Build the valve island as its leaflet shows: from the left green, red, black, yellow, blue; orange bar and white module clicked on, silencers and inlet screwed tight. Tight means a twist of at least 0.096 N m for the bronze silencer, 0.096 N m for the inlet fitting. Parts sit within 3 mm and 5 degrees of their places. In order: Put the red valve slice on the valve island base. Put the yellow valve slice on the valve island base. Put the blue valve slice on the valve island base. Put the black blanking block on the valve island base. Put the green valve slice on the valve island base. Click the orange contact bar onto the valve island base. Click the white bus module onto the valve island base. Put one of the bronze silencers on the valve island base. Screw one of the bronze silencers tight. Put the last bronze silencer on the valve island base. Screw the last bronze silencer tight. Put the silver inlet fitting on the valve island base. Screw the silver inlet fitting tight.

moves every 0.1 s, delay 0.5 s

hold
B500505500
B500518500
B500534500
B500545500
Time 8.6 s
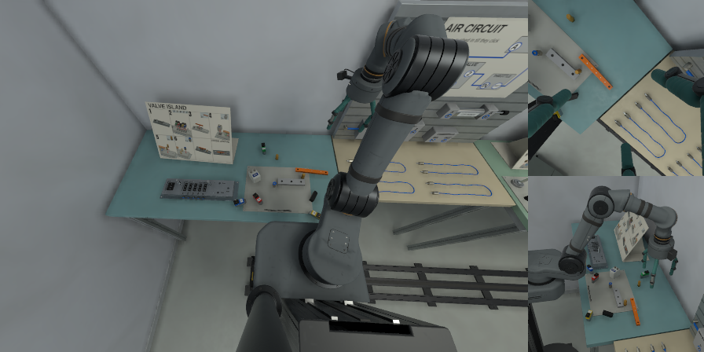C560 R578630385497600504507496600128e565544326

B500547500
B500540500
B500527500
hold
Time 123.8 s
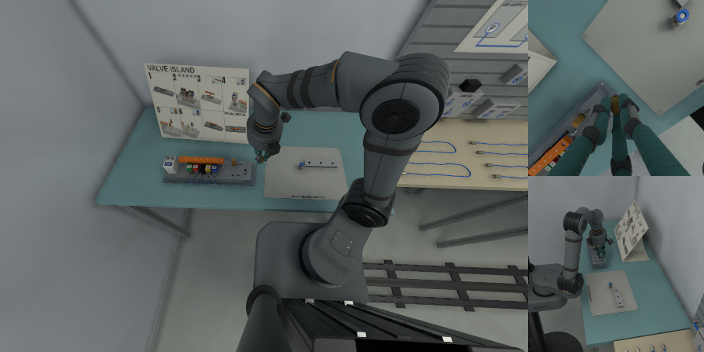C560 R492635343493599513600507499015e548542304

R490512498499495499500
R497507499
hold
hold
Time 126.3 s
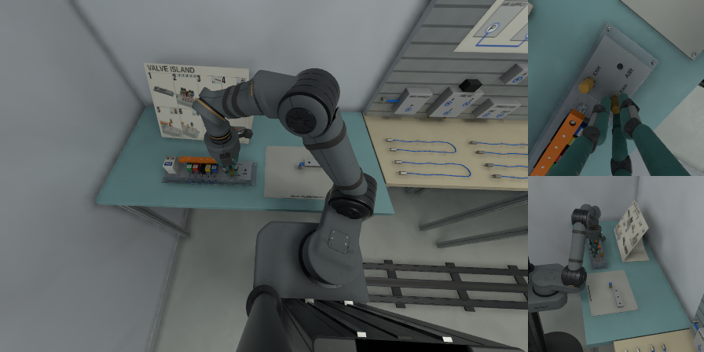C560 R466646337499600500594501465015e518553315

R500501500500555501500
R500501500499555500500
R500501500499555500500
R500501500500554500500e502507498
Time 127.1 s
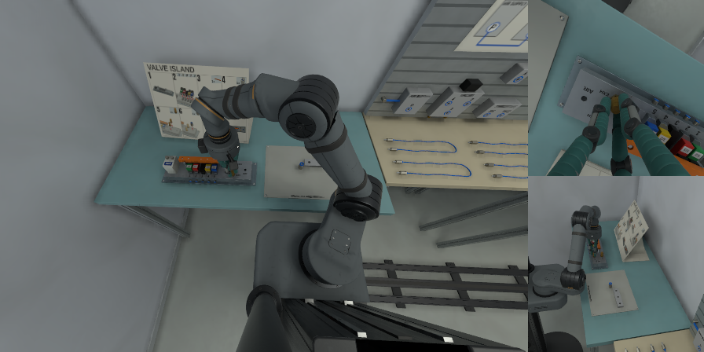C560 R466646337500600500455500411015e518555314

R500501500500554500500
R500501500500554500500
R500501500500554501500e502507498
R500501500500555501500
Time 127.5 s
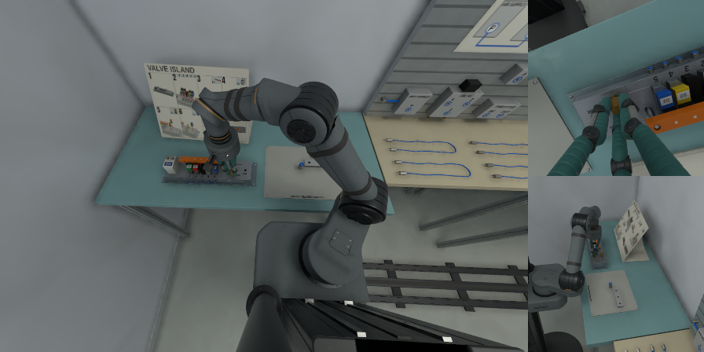C560 R466646337499600500403499474015e519558314

R500501500500555500500
R500501500500554500500
R500501500500554500500
R500501500500554500500
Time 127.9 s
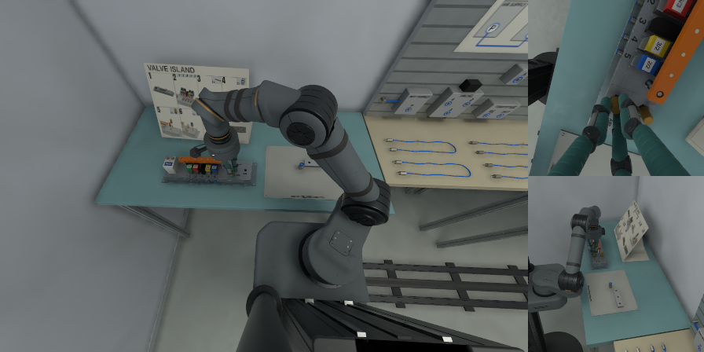C560 R466646337500600500416499554015e519559314

R500501500500551500510e500509498
R500501500500531500508
R500501500500511500500
hold
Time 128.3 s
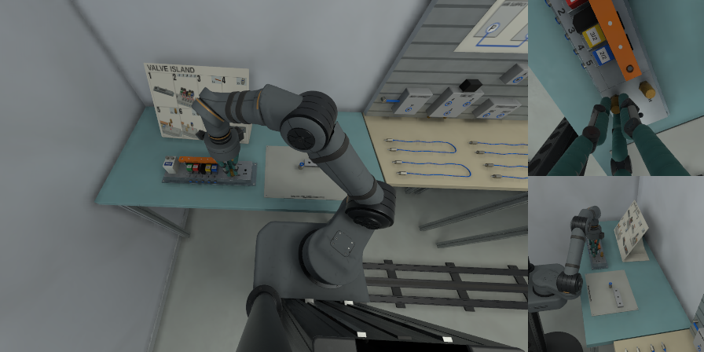C560 R466646337499600500483499599015e520561313

R500500500500496500500
R500499500500476500500
R500499500500456500500
R499500500500447500500
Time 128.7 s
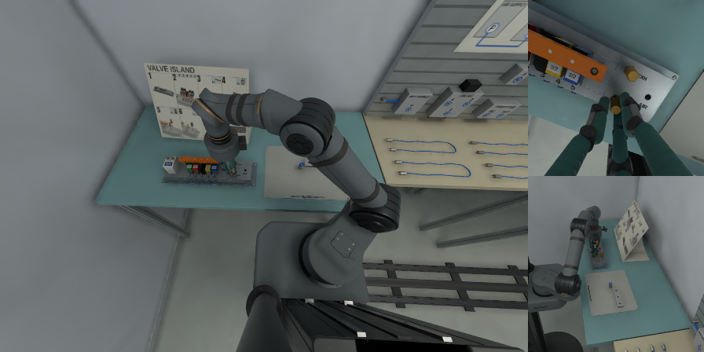C560 R466647337500600500541500591023e520564312

R499500500500445500500
R500500500500445500500
R501500501500446500500
R500500500500446500500
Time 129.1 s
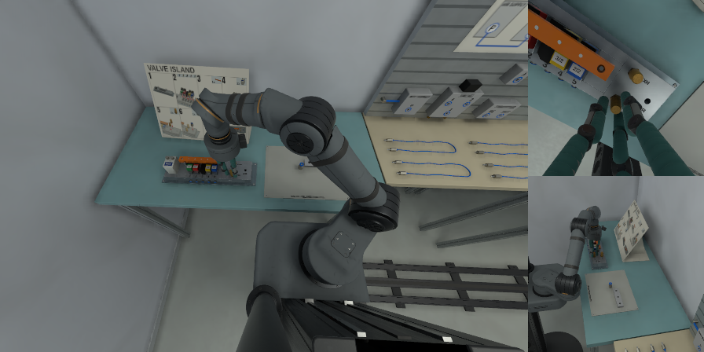C560 R466647337500600500518500598023e520564313

R500500500500446500500e499499501
R500500500500446500500
R501500500500446500500
R500500500500445500500
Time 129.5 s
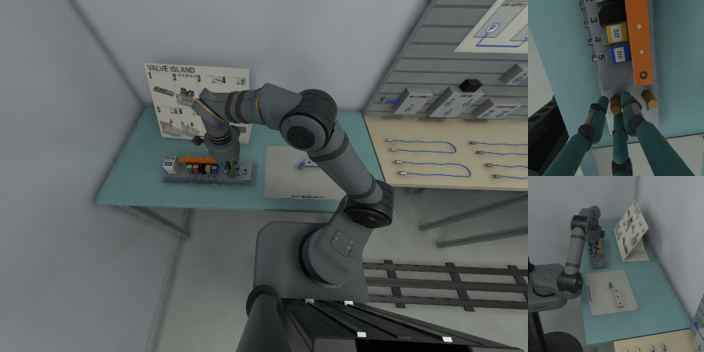C560 R466647337499600500439499579023e520561313

R499500500500446500500
R500500500500446500500
R500500500500446499500
R500500500500445500500
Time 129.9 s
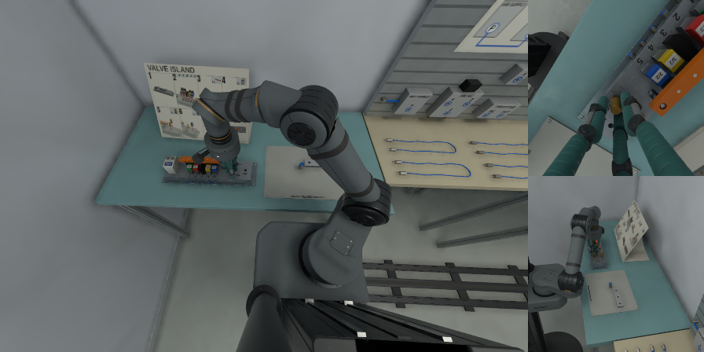C560 R466647337499600500400499508023e519559314

R500500500500445500500
R501500500501446500500e500501499
R500500500501446500500
R500500500500446500500
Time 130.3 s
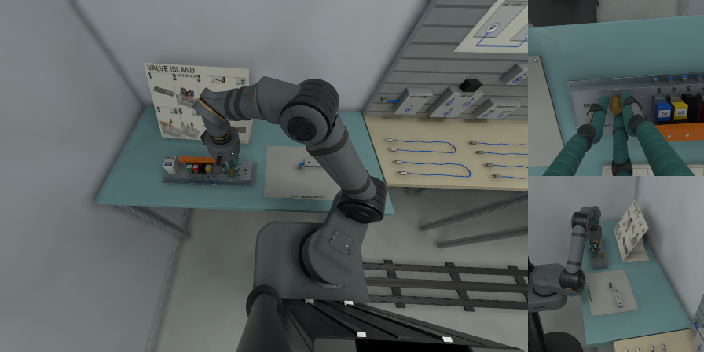C560 R466647337499600500427499432023e519557314

R499500500500446499500
R500500501500446499500
R500500500500446500500
R500500499500445500500
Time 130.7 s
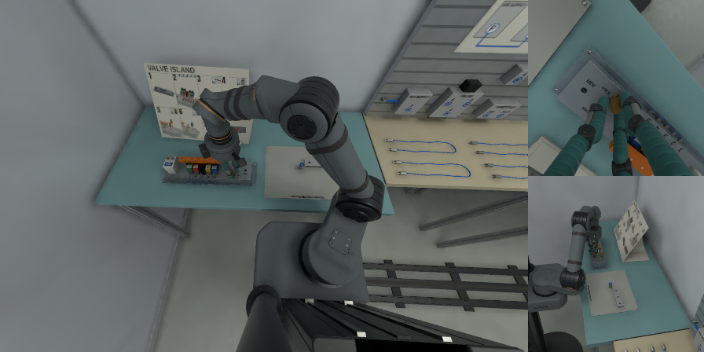C560 R466647337499600500502500400023e519556314

R500500500501446500500
R500500500501446500500
R500500500500450500500
R500500500500469500500e500502501
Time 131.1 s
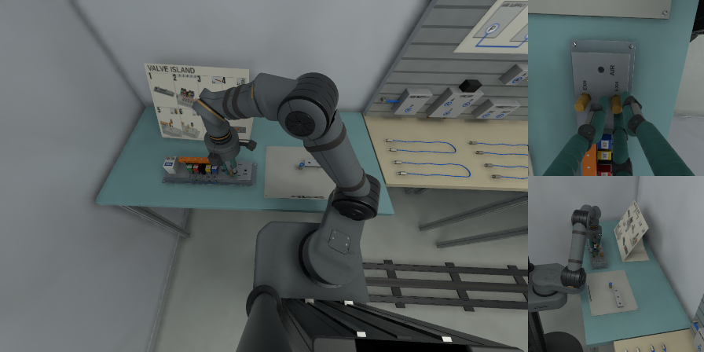C560 R466647337499600500576500435023e518554315

R500500500500489500500
hold
R500499500500500500489
hold
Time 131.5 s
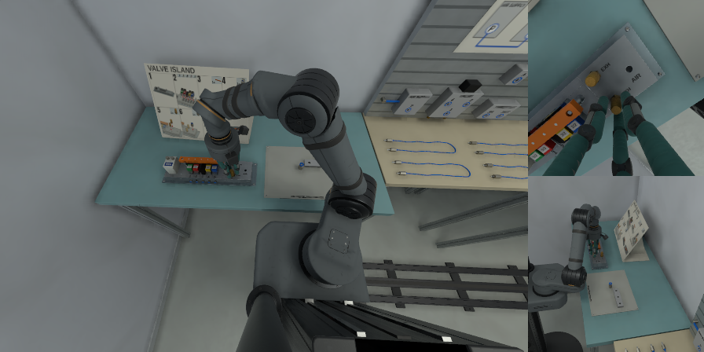C560 R466647337499600500599501512023e518553315

hold
hold
R500500500500501500494
hold
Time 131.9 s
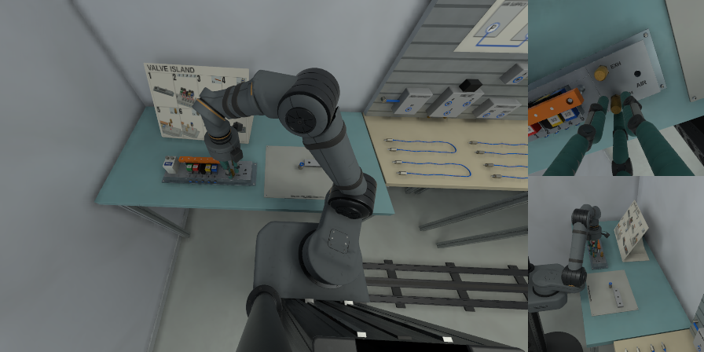C560 R466647337499600500595501530023e518552315

hold
hold
R500500500500523500500
R500500500500546500500
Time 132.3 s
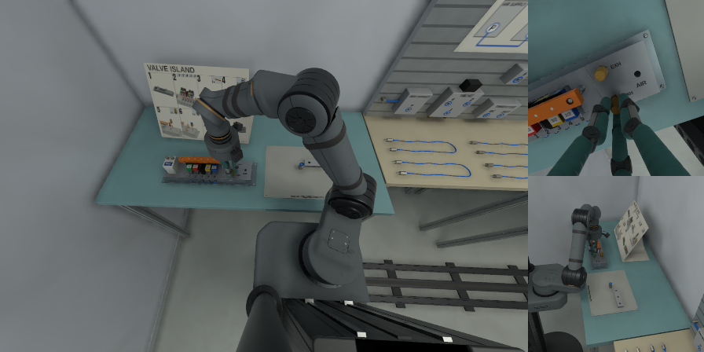C560 R466647337499600500595501530015e518552315

R500500500500554500500
R500500500500554500500
R500500500499554500500
R500500500499554500500e500505500
R500500500500554500500
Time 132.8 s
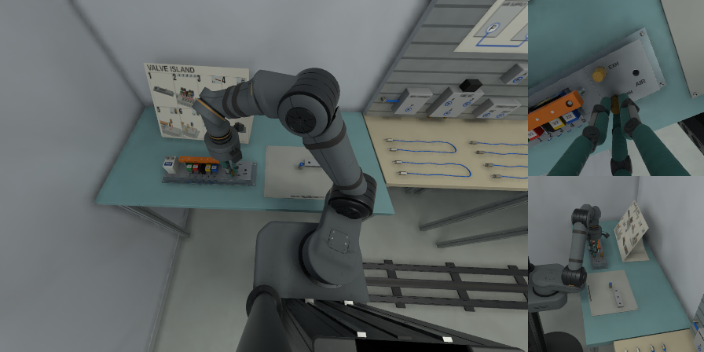C560 R466647337499600500599501515015e518553315

R500500500500554500500
R500500500500555500500
R500500500500555501500
R500500500500554501500e502505499
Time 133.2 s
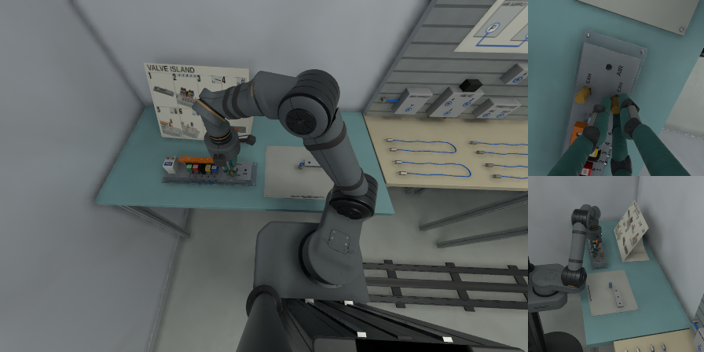C560 R466647337499600500578501437015e518553315

R500500500500554500500
R500500500500554500500
R500500500500555501500
R500500500500554501500
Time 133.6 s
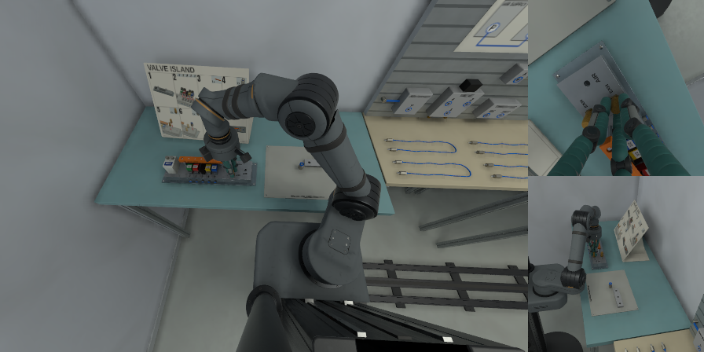C560 R466647337500600500505500400015e518554315

R500500500500554501500e502507498
R500500500500555500500
R500500500500555500500
R500500500500554501500
